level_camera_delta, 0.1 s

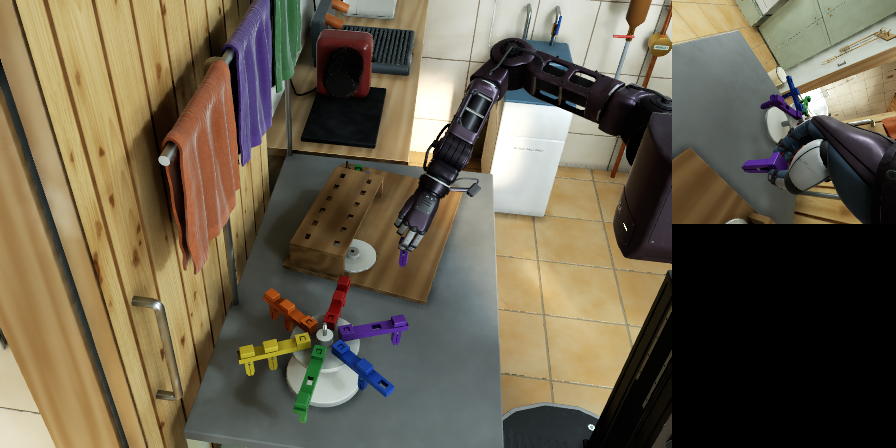R 162 916 1027, -34 93 13, -33 1 -94, 15, tips 13 24 104, 20 52 105, 6 52 105, -8 35 48, -18 34 43. Base. Camera 1093, 1 65 76, 100 -2 0

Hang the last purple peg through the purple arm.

R478489437500475501485t500514496i499493498m499493497r499501499l500501500
